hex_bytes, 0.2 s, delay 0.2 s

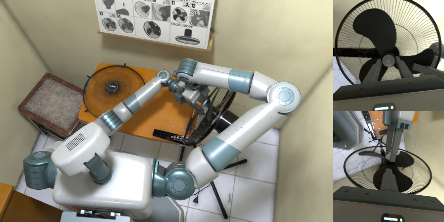R 145 1162 596, 37 93 -5, 63 -22 74, 0. L 149 1269 625, 77 2 -64, 12 -98 12, 54. Base. Camera 2259, -3 90 44, 100 3 0

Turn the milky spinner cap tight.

800800800800800800FFF8078028077EE8082F093E800800800
